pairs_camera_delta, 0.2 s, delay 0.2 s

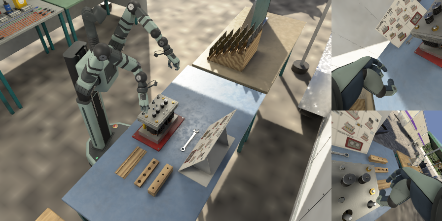R -118 -3 1590, 1 67 74, 10 73 -67, 14, tips 14 21 91, 14 58 92, 5 36 62, -8 34 55. L 55 -285 1816, 2 68 73, -82 -41 40, 14, tips 14 -21 90, 14 -59 91, 5 -36 62, -8 -34 56. Base. Camera 1428, -1 -68 -74

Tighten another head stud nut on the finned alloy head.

R: position x=+7 y=+4 z=-3 rotation rx=-0.3 ry=-11.1 rz=-12.3 grip=+1 thumb thumb_x=+0 thumb_y=+0 thumb_z=+0 index index_x=+0 index_y=+0 index_z=+0 middle middle_x=+0 middle_y=+0 middle_z=-1 ring ring_x=+0 ring_y=+0 ring_z=+0 | L: position x=+0 y=+0 z=+0 grip=-1 thumb thumb_x=+0 thumb_y=+0 thumb_z=+0 index index_x=+0 index_y=+1 index_z=+0 middle middle_x=+0 middle_y=+0 middle_z=+0 ring ring_x=+0 ring_y=+0 ring_z=+0 | base forward=+0 left=+0 turn_left=+0.0
